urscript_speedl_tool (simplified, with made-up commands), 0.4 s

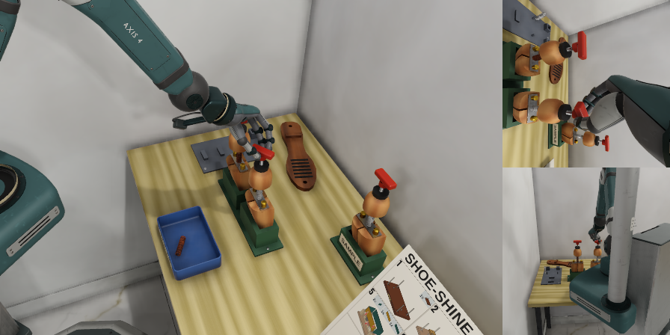R 44 631 714, 47 84 -27, 50 0 86, 18, tips 15 29 125, 21 63 126, 4 62 126. Base. Camera 1687, 3 69 72, 100 -4 0

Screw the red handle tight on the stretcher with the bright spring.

speedl(in_tool([-0.002, 0.001, 0.002, 0.13, 0.28, 0.22]), a=5)
rq_move(255)
set_thumb([0.005, 0.063, -0.023])
set_index([-0.002, -0.040, -0.016])
set_middle([0.003, -0.021, -0.011])
set_base([0.000, 0.000, 0.000])
